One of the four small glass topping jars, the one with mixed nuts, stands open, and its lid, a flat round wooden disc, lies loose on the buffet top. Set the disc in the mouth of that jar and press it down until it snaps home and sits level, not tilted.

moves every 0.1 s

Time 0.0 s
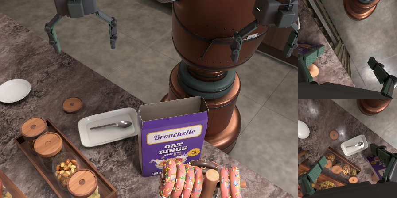C548 R455627413500600500599500514138e447562502 L576630406500600500599500514138e660577433

R500500500500500500465
R495505502500499500500e495506502
R487514505500497500500e491511506
R476527509500495500500e492510510
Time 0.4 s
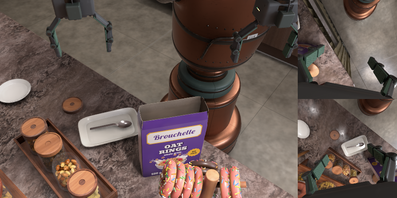C548 R453630414500600500599500516121e445564503 L576630406500600500599500514138e660577432

R468538511500494500500 L500499501
R465547512500493500500
R465553513500492500500
R466557512500491501500
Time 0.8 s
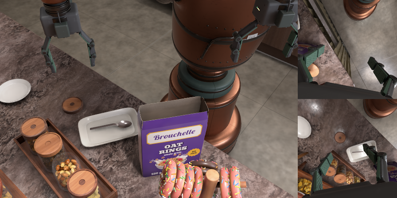C548 R441647418501600500597499525103e444566506 L576630406500600500599500514138e660577433

R470560511500491501500
R476561509499491501500
R482560507499492501500
R488553505499493501500
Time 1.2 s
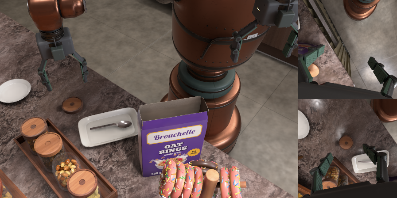C548 R432668422501600500594499535103e442568505 L576630406500600500599500514138e660577433

R494543503500494501500
R498528501
hold
hold
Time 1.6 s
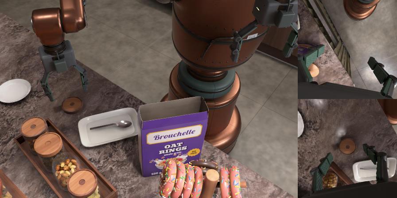C548 R431678422500600500592500539103e440570501 L576630406500600500599500514138e660577432

hold
hold
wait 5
R501509500
R501519499
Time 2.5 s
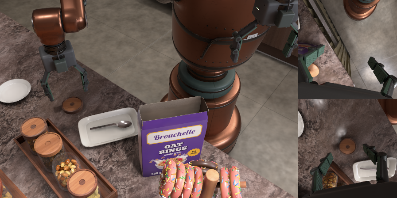C548 R431678422500600500592500539103e440570501 L576630406500600500599500514138e660577432

R502529500
R501531499500500500486
R501526500
R501518500
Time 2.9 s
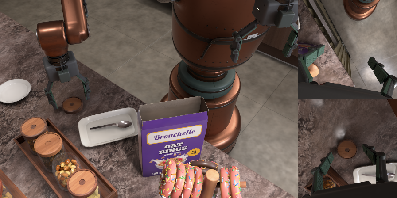C548 R432689422500600501592500539097e438574496 L576630406500600500599500514138e660577432

R500510500
R500504501
hold
R500499500499500500469
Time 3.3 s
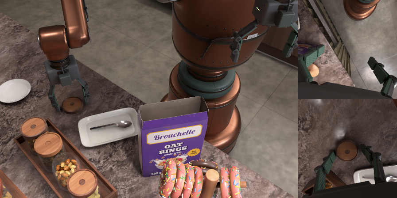C548 R432691422500600500592500539089e438574495 L576630406500600500599500514138e660577433

hold
hold
hold
hold
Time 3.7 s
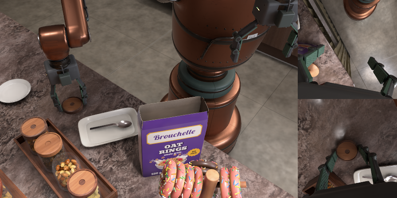C548 R432691422500600500592500539074e438574496 L576630406500600500599500514138e660577432

hold
hold
hold
hold
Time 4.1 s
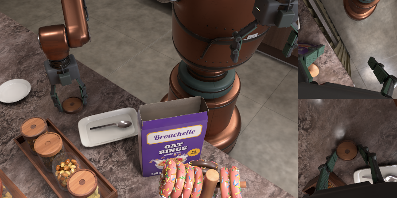C548 R432691422500600500592500539073e438574496 L576630406500600500599500514138e660577432

hold
hold
hold
R501488499500498500500
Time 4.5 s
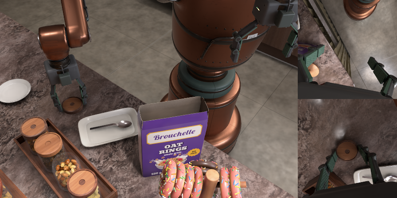C548 R432691422500600500592500539073e438574496 L576630406500600500599500514138e660577432

R501475497500497500500
R502461490500496500500
R504454483501495500500
R505451473501494500500
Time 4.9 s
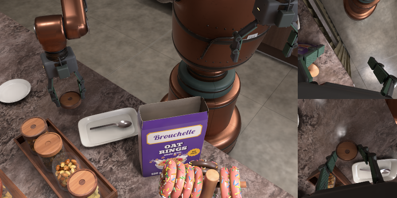C548 R432682420500600499591500542073e439572498 L576630406500600500599500514138e660577433

R507453464501493500500
R508457457500493500500
R509462452500493500500
R509468448500494500500
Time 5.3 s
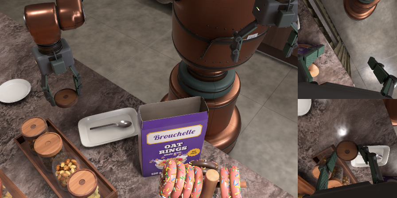C548 R434664404500600500586500550073e435578492 L576630406500600500599500514138e660577432

R510472446500494500500
R510477444499494500500
R511481442499493500500
R511485441499493500500e505550435
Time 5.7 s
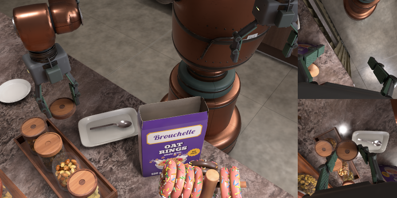C548 R437656387501600500583499556073e431595474 L576630406500600500599500514138e660577433

R511489440500493501500e515546431
R512494438499493501500
R512499439499493501500
R511507442499494501500
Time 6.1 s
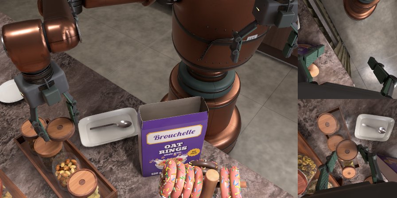C548 R441653363502600501577498564073e438610450 L576630406500600500599500514138e660577432

R509514449499494502500
R507519463499495502500
R504518478
R501512491
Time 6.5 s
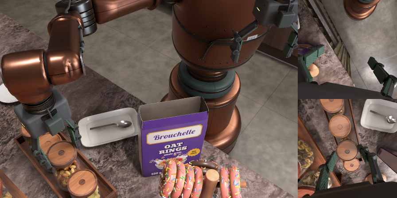C548 R444658349501600501573499568073e448616435 L576630406500600500599500514138e660577432

R500506497
hold
R500500500
hold
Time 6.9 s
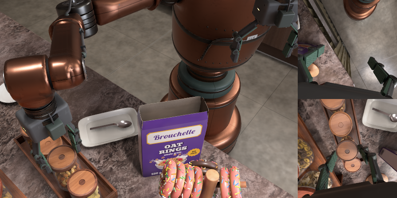C548 R444660348500600500573500569073e448616435 L576630406500600500599500514138e660577432

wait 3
R500499501
hold
hold
R500499501500499500500
hold
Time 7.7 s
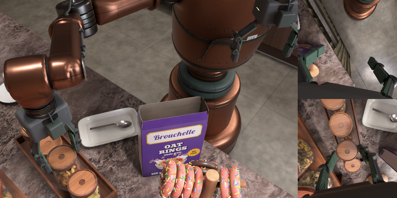C548 R444660348500600500573500569073e448616435 L576630406500600500599500514138e660577432

hold
R501504501
R501509502
R501513502
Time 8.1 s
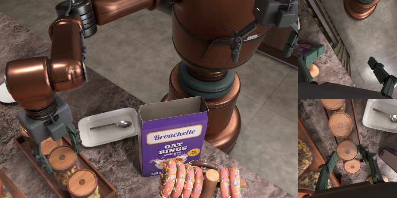C548 R444662349500600500572500569073e448617436 L576630406500600500599500514138e660577432

R500513502
R500512501
R501510500
R501507500
